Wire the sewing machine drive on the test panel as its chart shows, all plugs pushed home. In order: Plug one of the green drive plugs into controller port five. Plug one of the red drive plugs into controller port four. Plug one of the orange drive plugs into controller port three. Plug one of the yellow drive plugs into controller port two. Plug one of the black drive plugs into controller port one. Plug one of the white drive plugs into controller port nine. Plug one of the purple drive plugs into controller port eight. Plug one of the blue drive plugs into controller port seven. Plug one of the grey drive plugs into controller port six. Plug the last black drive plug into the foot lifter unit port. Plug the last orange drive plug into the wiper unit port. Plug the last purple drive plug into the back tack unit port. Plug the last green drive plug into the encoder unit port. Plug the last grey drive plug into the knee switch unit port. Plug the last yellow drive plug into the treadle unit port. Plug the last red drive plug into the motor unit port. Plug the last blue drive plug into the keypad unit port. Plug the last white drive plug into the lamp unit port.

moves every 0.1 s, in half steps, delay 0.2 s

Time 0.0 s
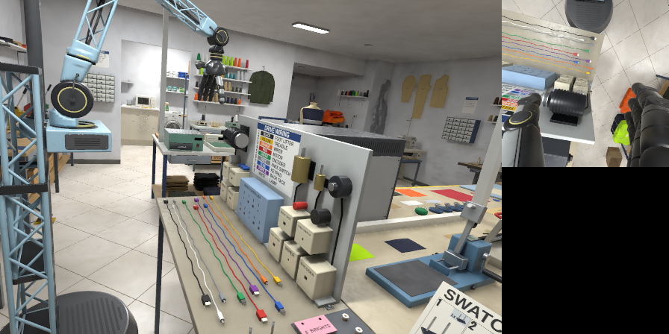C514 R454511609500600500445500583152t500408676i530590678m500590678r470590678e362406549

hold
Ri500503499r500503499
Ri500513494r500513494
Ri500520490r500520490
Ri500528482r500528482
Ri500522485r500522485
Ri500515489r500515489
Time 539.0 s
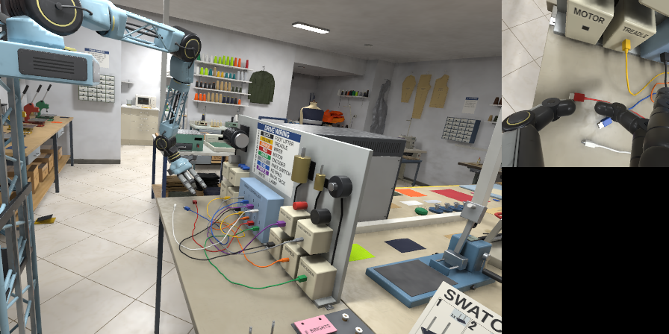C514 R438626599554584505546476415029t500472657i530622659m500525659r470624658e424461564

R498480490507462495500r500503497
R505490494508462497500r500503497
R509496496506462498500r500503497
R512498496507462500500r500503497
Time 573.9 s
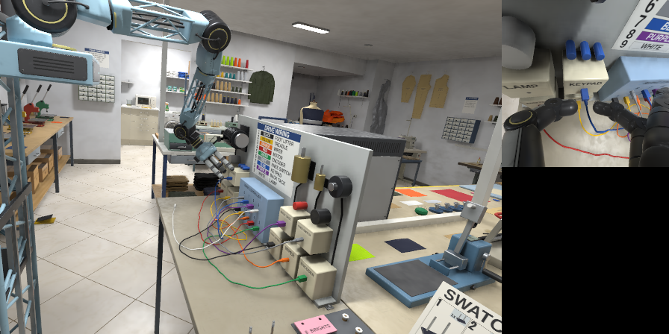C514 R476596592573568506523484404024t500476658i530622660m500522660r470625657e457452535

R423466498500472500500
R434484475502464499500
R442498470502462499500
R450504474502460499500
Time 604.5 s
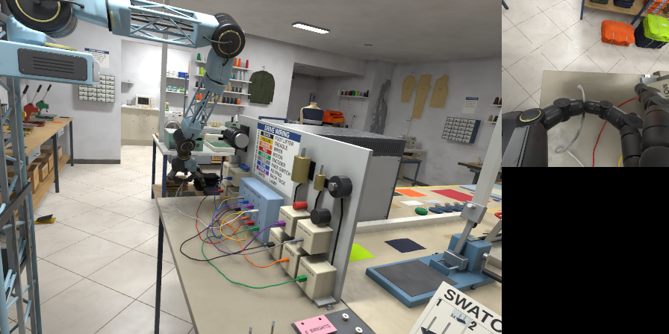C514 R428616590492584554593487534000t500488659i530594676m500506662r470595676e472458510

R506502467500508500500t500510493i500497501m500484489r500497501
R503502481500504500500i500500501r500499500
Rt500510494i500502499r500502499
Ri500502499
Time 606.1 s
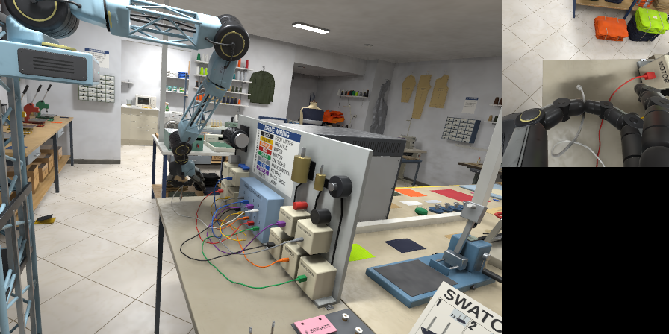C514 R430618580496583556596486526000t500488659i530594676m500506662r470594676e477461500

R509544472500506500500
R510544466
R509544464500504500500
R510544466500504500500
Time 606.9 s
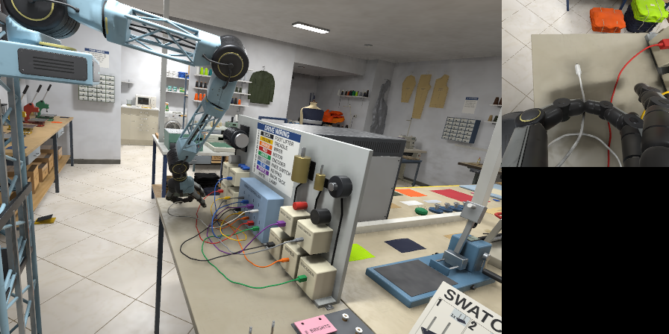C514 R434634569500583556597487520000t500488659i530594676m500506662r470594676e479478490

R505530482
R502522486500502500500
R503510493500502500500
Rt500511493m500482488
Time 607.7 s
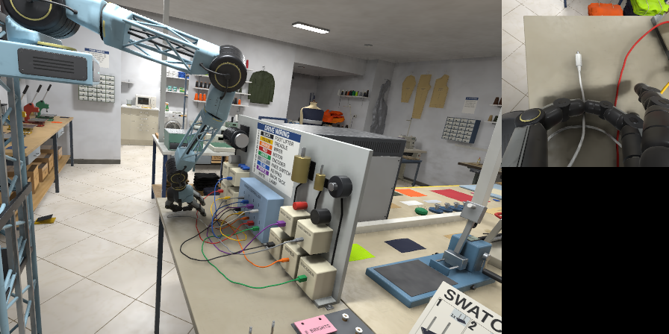C514 R435642564501583556598487517000t500488659i530594676m500506662r470595676e479486484

Rt500520486m500470476
hold
hold
hold
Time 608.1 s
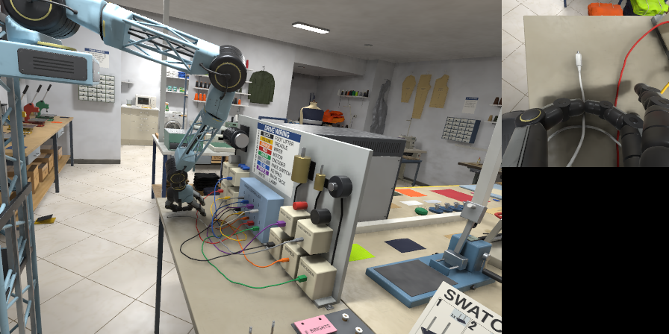C514 R435642564501583556598487517000t500488659i530594676m500506662r470595676e479486484

hold
hold
Rt500514489i500506497m500477481r500505498
Rt500501496i500516492m500496492r500512493
Rt500490499i500522487m500513498r500519489
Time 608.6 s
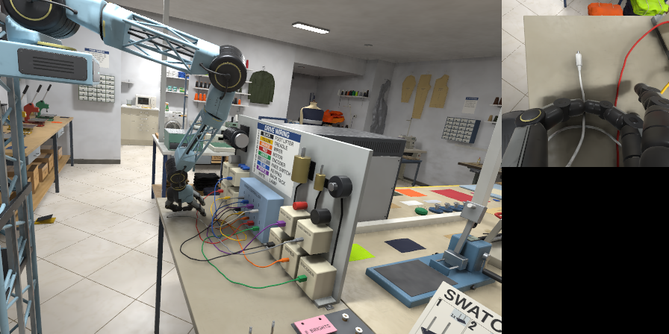C514 R435642564501583555598487517000t500488659i530594676m500506662r470595676e479486484

Rt500487499i500518489m500516499r500524484
Rt500486501i500515489m500517501r500519487
Rt500492500i500510492m500509501r500512491
Rt500497500i500508494m500503500
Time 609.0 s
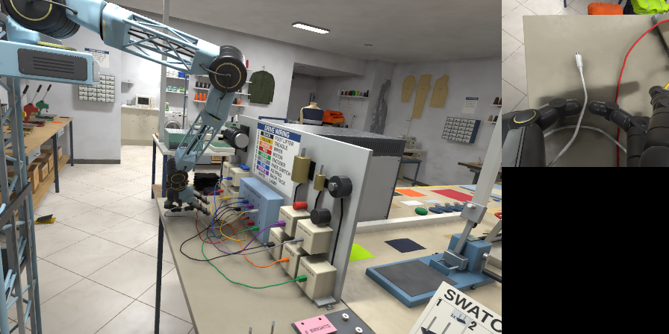C514 R435642564501583555598488517015t500480658i530615664m500518660r470617663e479486484

hold
Rm500499500
hold
hold
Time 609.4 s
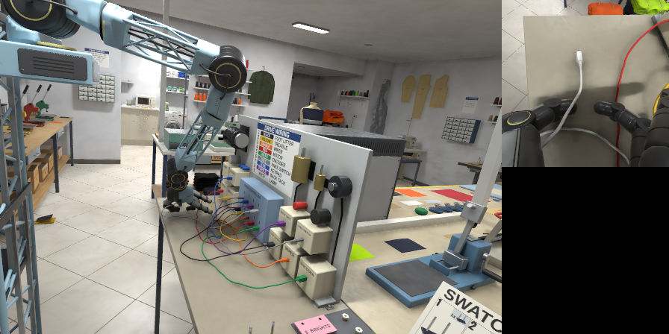C514 R435642564501583555598488517026t500474657i530625657m500523660r470625657e479486484

hold
Rt500501500
hold
R500488500
R500476500
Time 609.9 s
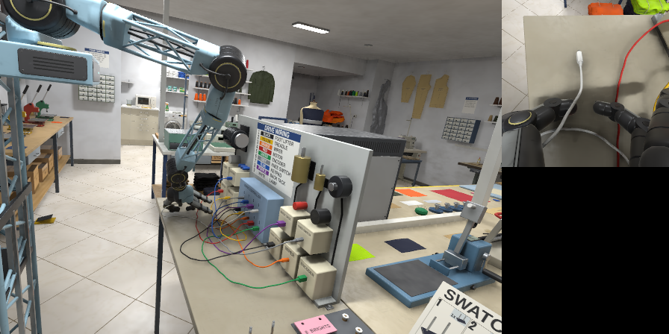C514 R435642564501583555598488517025t500475658i530625657m500523660r470625657e479486484

R499466506502500499500
R495462513506500498500
R491462526512502499500
R490464534516502499500
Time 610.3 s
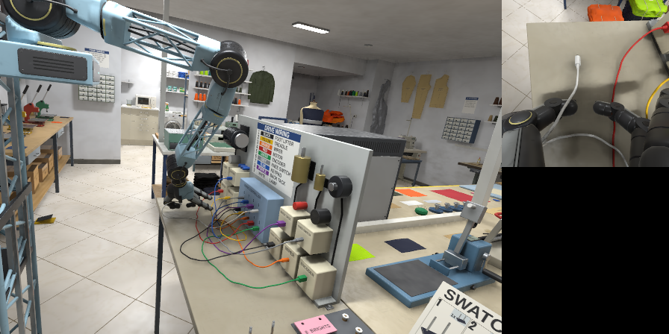C514 R435637565501583556598487517024t500475657i530625657m500523660r470625657e480483484

R490472534514502500500
R491478528513502498500
R495488518
R497494507
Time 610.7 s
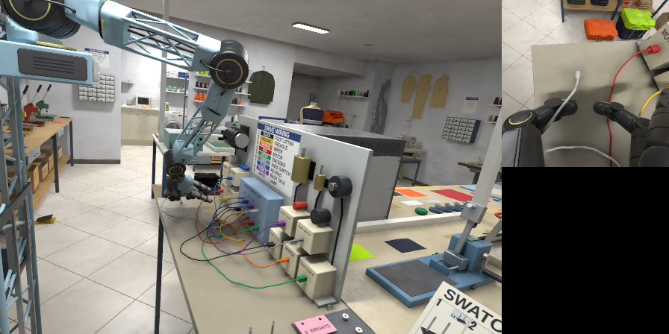C514 R433630571502577563598485514024t500475657i530625657m500523660r470625657e480483480

hold
hold
R499502498t500499500m500501500
R499504498498500501500t500495500m500505500
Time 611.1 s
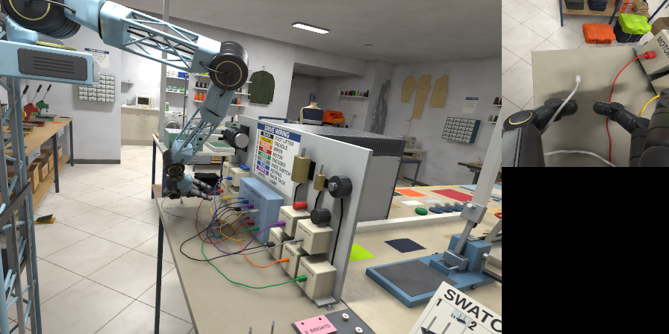C514 R433629573503576565598484514024t500475657i530625657m500523660r470625657e480484479

R499506498497500502500t500492500m500508500
R499506498t500489501m500511500
R497506500497500502500t500488505m500512505
R496506498t500487510m500512510
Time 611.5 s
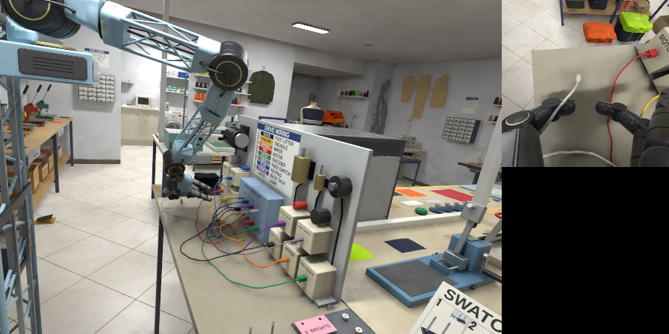C514 R432630573502577564598485514034t500471658i530625657m500528660r470625657e480484479

R499504498497498502500t500489514m500512515
R498506497t500489514m500511513
R499504498497500502500t500490509m500510508
R496506498497500502500t500491505m500507504
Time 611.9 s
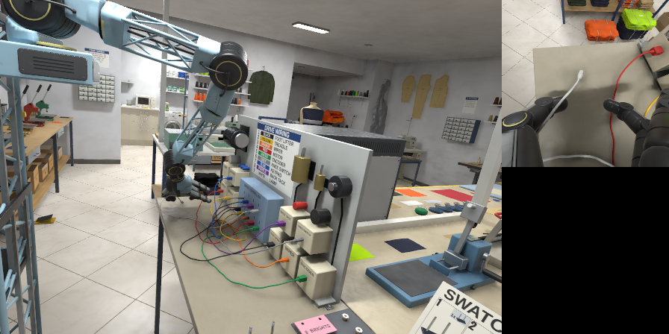C514 R432631572501578563598487515064t500456669i530625657m500544672r470625657e480484481

hold
R499506498497500502500
R499506498497500502500m500501500
R499506498t500500499
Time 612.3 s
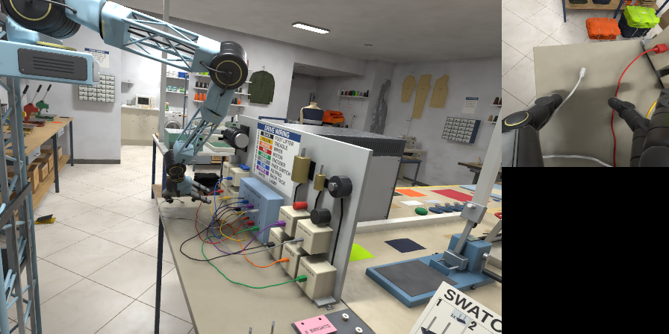C514 R432632572500579562598488515084t500445677i530625657m500552678r470625657e480484482

R498506497498498501500
R498506497497498502500
R499504498
R497504500497500502500
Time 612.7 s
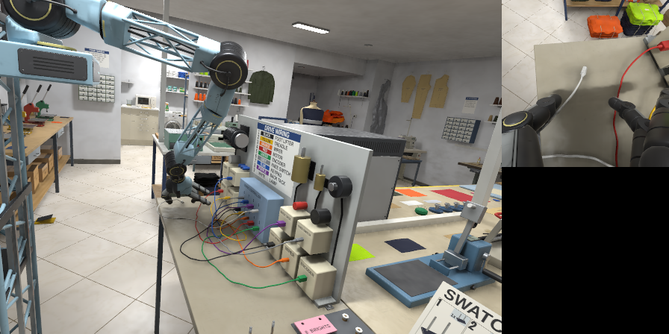C514 R431633572499580560598490516084t500445676i530625657m500553678r470625657e480484483

R497506500496500501500
R499506498496500501500
R499506498
R500504497497500502500
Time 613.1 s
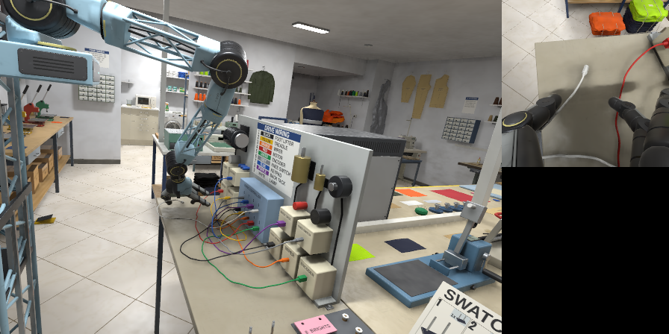C514 R431634571498581558598491516085t500445676i530625657m500553678r470625657e479483485

R499504498
R499504498497498502500
R496506498
R499506498497500502500
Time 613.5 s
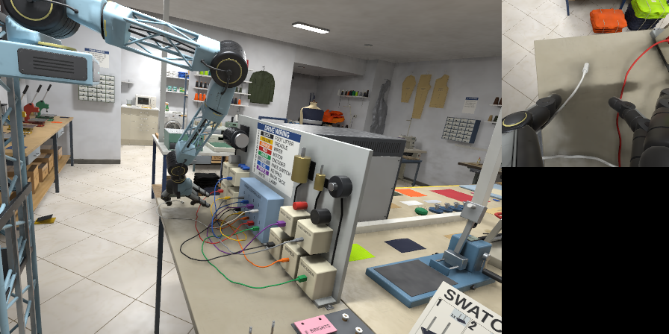C514 R431635571497582557598493516085t500445676i530625657m500553678r470625657e479482487

R497506500
R497504500497500502500
R499502498
hold
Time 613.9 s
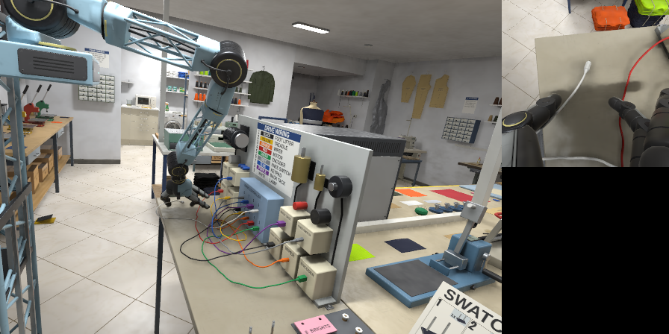C514 R430637571495583555598494517085t500445676i530625657m500553678r470625657e479482488

hold
hold
hold
hold
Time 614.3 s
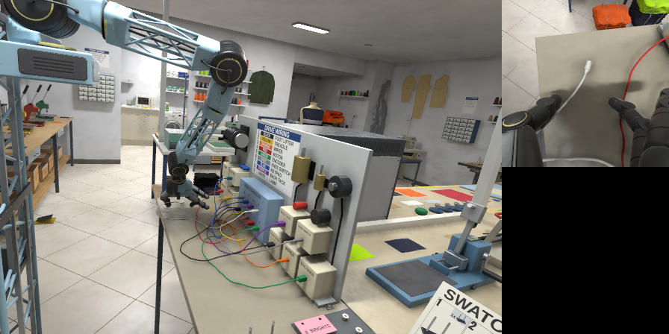C514 R430637570495584554598495517085t500445676i530625657m500553678r470625657e479482489

hold
hold
R497500507502504499500t500504500m500497499
R494500512503508498500t500507498m500493499
R490500517505514497500t500510493m500490494
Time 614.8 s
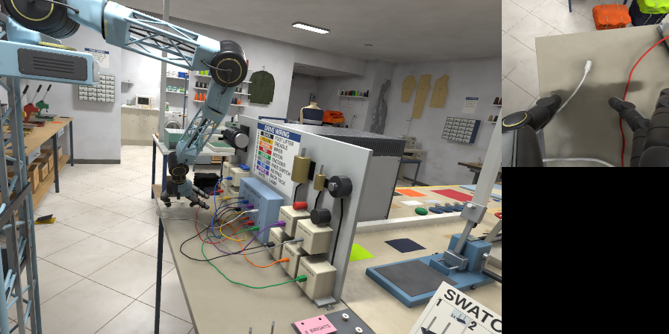C514 R430637571495584554598495517085t500445676i530625657m500553678r470625657e479482489

R489500520505516497500t500512488m500489489
R489502522506518498500t500512484m500489485
R490500521508516497500t500512487m500490487
R490500521507518495500t500509492m500490492
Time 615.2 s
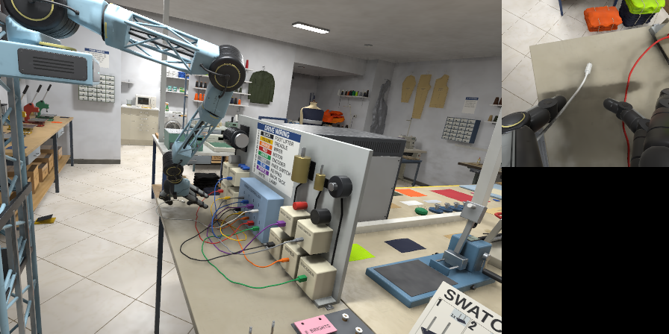C514 R428637574502582557599493507060t500457668i530625657m500540670r470625657e478485490

R490500521507518495500m500490497
R489500522505516497500m500494499
R492500520505514497500t500502501m500495500
R495498518505514497500t500504502m500495500
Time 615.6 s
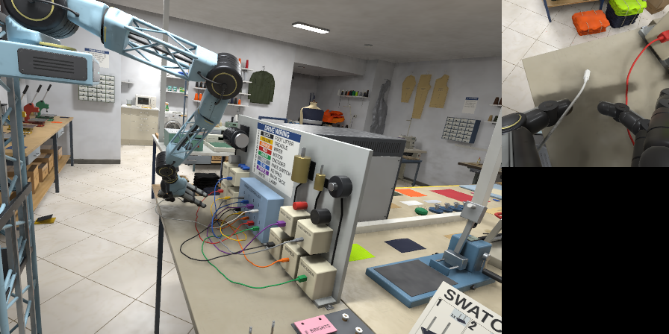C514 R427637579511579560599491495037t500469656i530625657m500528660r470625657e476491491

R498500514504512495500t500507501m500495500
R498498511502508496500t500505500
R500498510503508498500t500504500
R501498509t500498500
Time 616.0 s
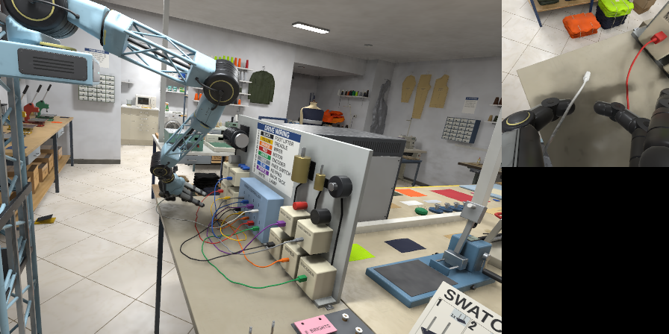C514 R426637582518577561598489486028t500472658i530625657m500523660r470625657e475496493

R500498507502506499500t500501499i500498501m500495498r500498502
R501498509502506499500t500500501i500500499m500500501r500499500
R499500508502506499500t500501500i500500499m500499500
R500500507502506496500t500502500i500503497m500502501r500501499
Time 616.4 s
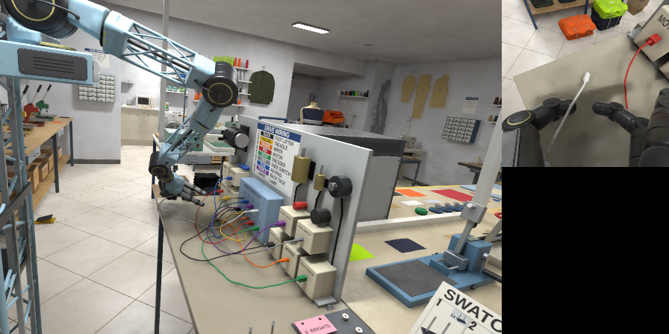C514 R426636584521576561598488482024t500473657i530623659m500520659r470624657e474498493

R500498507502506496500t500502500i500503497r500505496
R500498507502506499500i500503497r500505496
R501498509502506499500m500501500
R500498507502504499500i500503497
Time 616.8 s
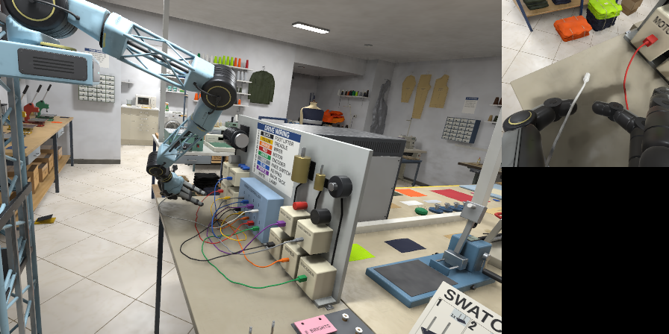C514 R426636586525575561596487477023t500475658i530619662m500521660r470624658e473501494

R499498508502504499500i500503497
R500498507502506499500i500503497
R500498507500506497500
R500498507500506497500i500505496
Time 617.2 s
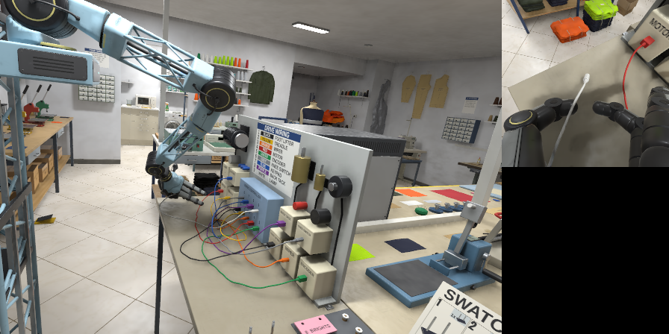C514 R427636587527575561596487474023t500476658i530616664m500522660r470624658e472502495

R500498507502504499500i500506495
R501500504502504499500
Ri500505496
Ri500505496
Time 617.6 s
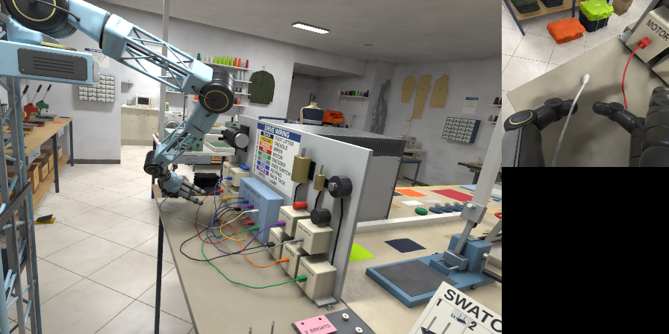C514 R427636589530574560594486470023t500476658i530618663m500522660r470623658e471503496

hold
Ri500504496
R502500496500498500500i500503497
R506500491498496501500
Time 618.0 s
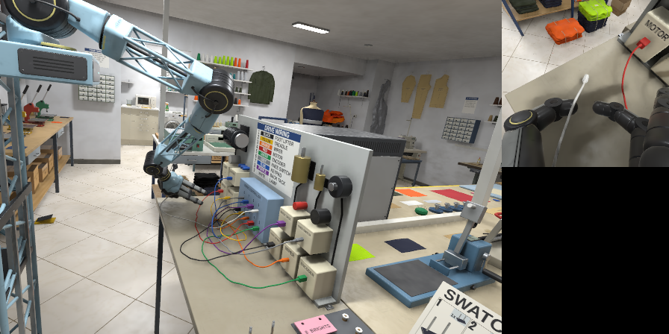C514 R427636589531574560594485470023t500476658i530622659m500522660r470623658e471504496

R510502486498494504500
R512504479498492504500
R513504476496490505500
R514504475495488503500
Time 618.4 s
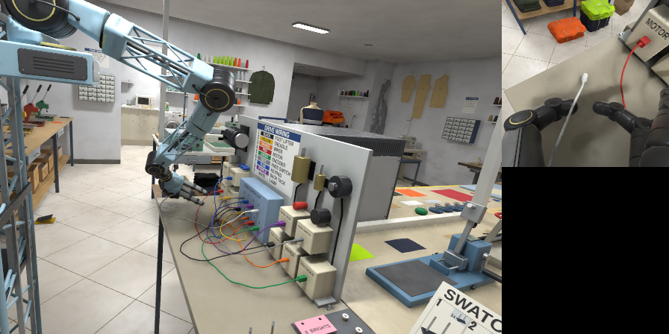C514 R428636587528575560595486473023t500476658i530625657m500522660r470623658e472502495

R514504475495488503500
R513504474495488503500
R513504474496488505500
R516504474496488505500
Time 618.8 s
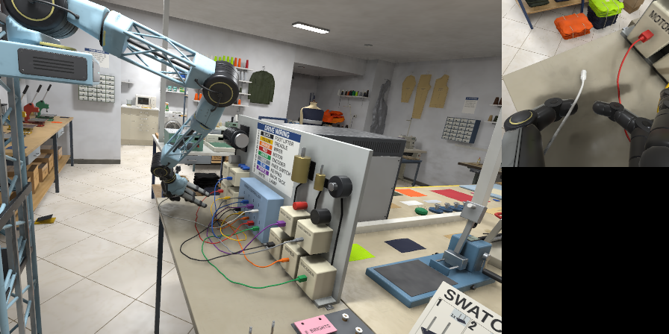C514 R431637582522577560597488480023t500476658i530625657m500522660r470623658e474498492

R516504474495490503500
R513504476495490503500
R511502480495492503500
R510502486497494502500
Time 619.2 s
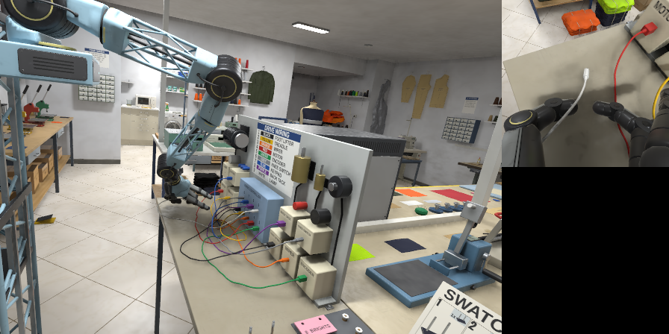C514 R433638577515579559599490488023t500476658i530625657m500522660r470623658e477493488

R506500491497496502500
hold
hold
R500500500
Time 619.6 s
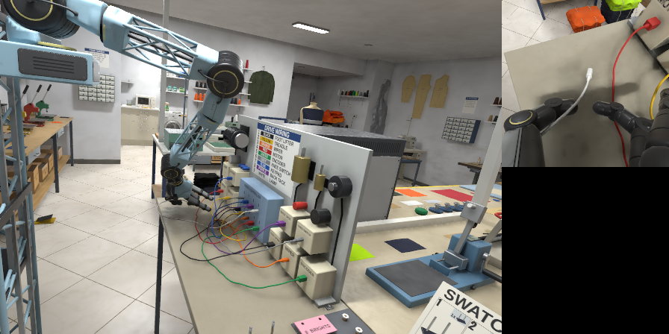C514 R435638574512581558599491492023t500476658i530625657m500522660r470623658e478490487

hold
Rt500498500m500502500
Rt500495500m500505500
R500500500500498503500t500492500m500509500
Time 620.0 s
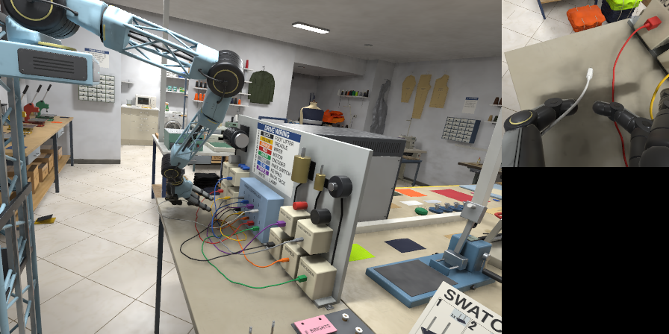C514 R435638574511581558599491493023t500476658i530625657m500522660r470623658e478490487

R498500501t500489500m500511500
Rt500488505m500512505
R497498500498500501500t500487510m500512510
R499498498497498502500t500487514m500512514
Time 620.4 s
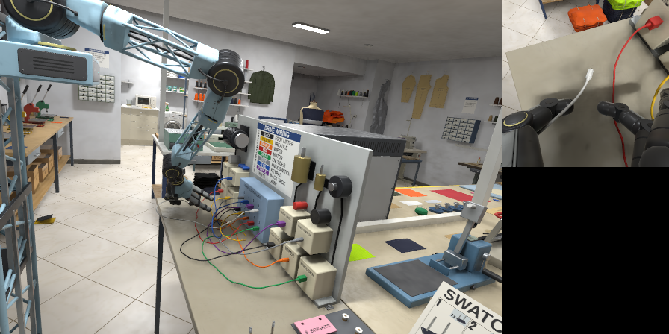C514 R435638574510581558600493493041t500467658i530625657m500531660r470623658e478489487

R499498498498498504500t500488514m500511513
R500500500t500490509m500509508
R498500501500500503500m500505504
hold
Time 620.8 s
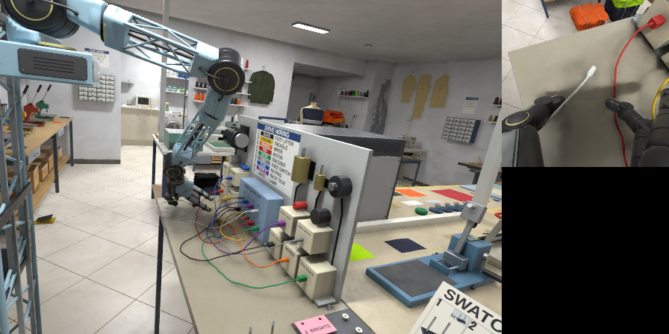C514 R435638574508582557600494494072t500452673i530625657m500547676r470623658e478488488

R498500501497498502500t500499500
R499500498
R500498500500498503500
R497498500500500503500
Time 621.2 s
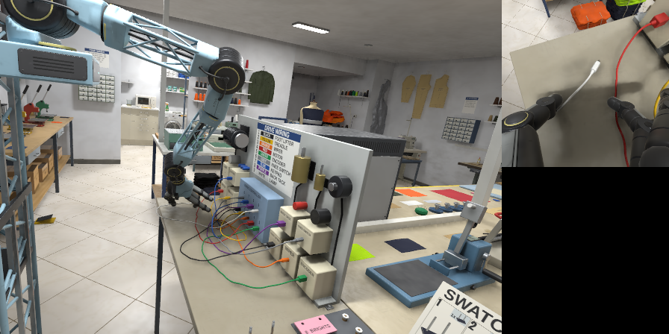C514 R434638574506583556600495495081t500447676i530625657m500551678r470623658e478487488

R499498498500500503500
R497500500497498502500
hold
R498498501498498501500
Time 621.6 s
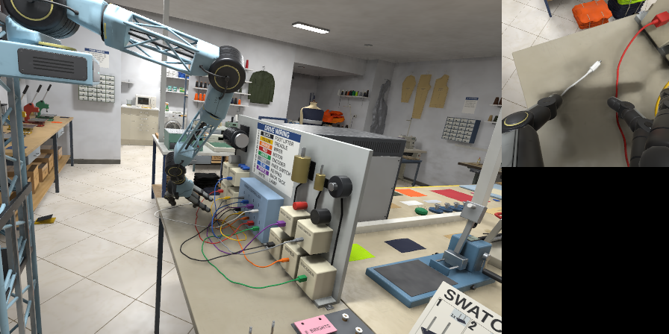C514 R434638574505583555600497495080t500447676i530625657m500551678r470623658e478486488

R500498500500500503500
hold
hold
hold
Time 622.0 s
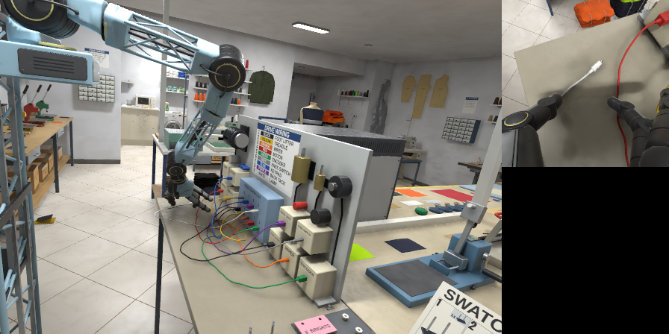C514 R434638574503584554600499496080t500447676i530625657m500551678r470623658e478485489

R496498501502506499500t500503500m500496500
R491492504503512498500t500507496m500493496
R483488507507520495500t500510491m500490490
R479484512507526493500t500512486m500489486
R473480514509532492500t500511485m500490486
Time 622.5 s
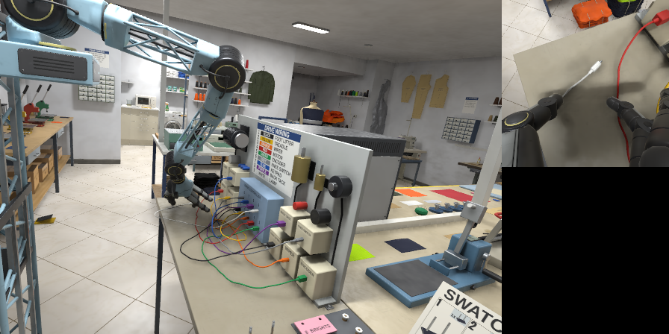C514 R433637575506583555600498492075t500449675i530625657m500547677r470623658e478486489

R473476517510536490500t500511489m500490491e487560495
R477482519512538489500m500490496
R484486523511538488500m500490498
R500494532510538486500t500502499m500494499
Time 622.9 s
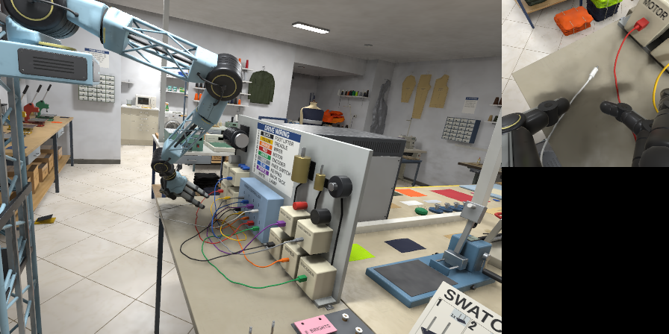C514 R429633577521579557596494472047t500464660i530625657m500533661r470623658e476494488

R515502539508538487500t500502501m500495500
R528508544508538487500t500505502m500497500
R534510545507538485500t500506501e461548556
R529512541505534487500e461528573
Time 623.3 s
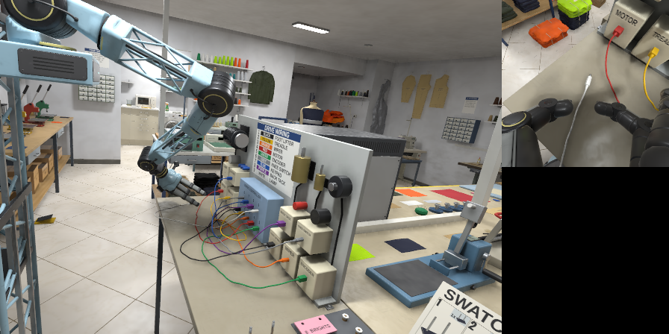C514 R429632583542573553585490448033t500469657i530625657m500525660r470623658e471508491

R523510537504528488500t500499500e465520566
R519506528503522491500t500501499i500498502m500495498r500500499e472514551
R513502515501516494500t500499500i500500501m500499500r500501499e482504537
R507500507t500501500m500499500e490498524
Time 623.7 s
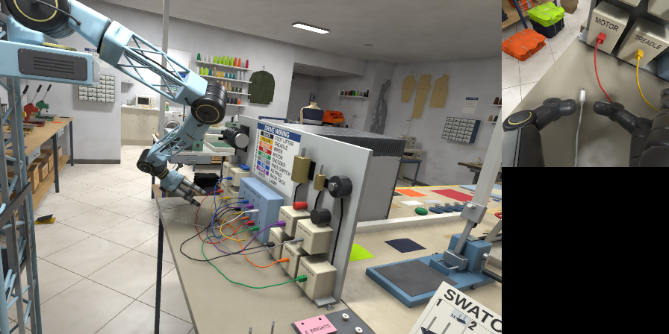C514 R435633591559568544569486429026t500473658i530625657m500523660r470623658e464515502

Rt500504499i500497502m500495498r500502499
Rt500503500i500500499m500502500r500504496
Ri500502498m500502501r500503497
Ri500503497
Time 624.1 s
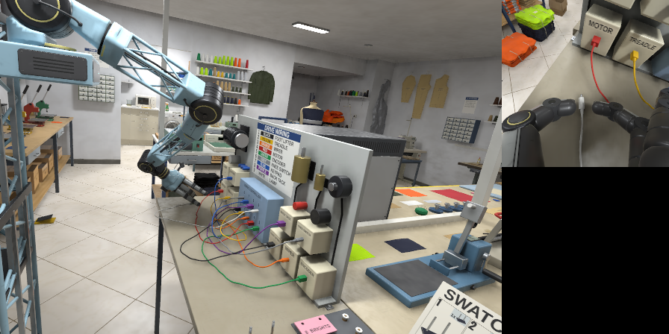C514 R437634594563566540564485425023t500474658i530623658m500520659r470622660e462515507

R501508502500498500500
R503520505500494500500i500505496
R506532505500492500500i500505496e492502513
R506538505502492499500e487492534
